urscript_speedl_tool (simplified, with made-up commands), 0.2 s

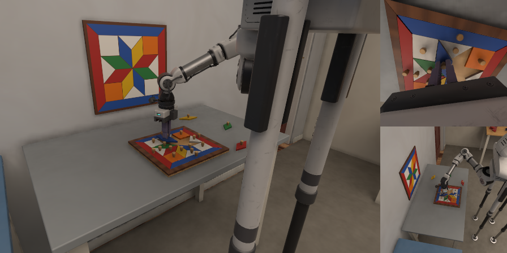R -88 400 870, -1 100 1, 43 0 90, 12. Base. Camera 449, 1 38 92, 100 -3 0

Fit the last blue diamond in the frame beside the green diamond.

speedl(in_tool([0.000, 0.000, 0.010, 0.00, 0.00, 0.05]), a=5)
rq_move(255)
set_base([0.000, 0.000, 0.00])
